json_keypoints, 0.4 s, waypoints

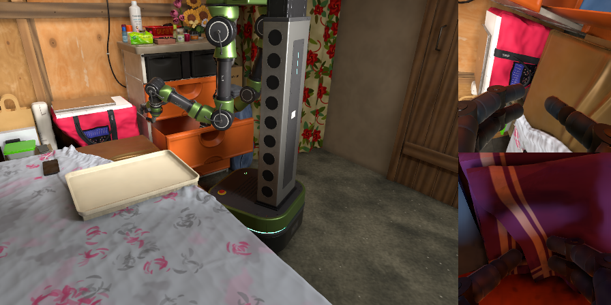R 434 -125 338, -26 -3 -96, -39 -91 14, 26, tips 0 -22 145, 12 21 147, -12 21 147. L 517 288 691, 82 -26 -51, -53 0 -85, 20, tips 0 19 146, 12 -18 146, -12 -18 146. Base. Camera -701 1388 1192, 49 -77 -41, -84 -54 0
{"right": {"points": [465.3, -121.2, 453.8, 442.6, -104.1, 335.0, 424.7, -145.6, 341.2], "thumb": [0.0, -22.0, 145.1], "index": [11.5, 20.6, 146.8], "middle": [-11.5, 20.7, 146.7]}, "left": {"points": [419.2, 319.1, 752.2, 506.8, 288.3, 673.6, 528.2, 288.4, 707.7], "thumb": [0.0, 19.0, 145.6], "index": [11.5, -18.2, 146.4], "middle": [-11.5, -18.4, 146.3]}, "base": [0.0, 0.0, 0.000]}

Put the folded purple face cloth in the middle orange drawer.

{"right": {"points": [464.4, -121.3, 451.9, 441.9, -104.0, 333.1, 423.8, -145.8, 339.3], "thumb": [0.0, -21.7, 145.1], "index": [11.5, 21.3, 146.6], "middle": [-11.5, 21.1, 146.5]}, "left": {"points": [419.3, 319.0, 752.1, 507.1, 288.2, 673.6, 528.3, 288.2, 707.5], "thumb": [0.0, 18.9, 145.7], "index": [11.5, -18.4, 146.2], "middle": [-11.5, -18.5, 146.4]}, "base": [-0.2, 0.1, 0.000]}
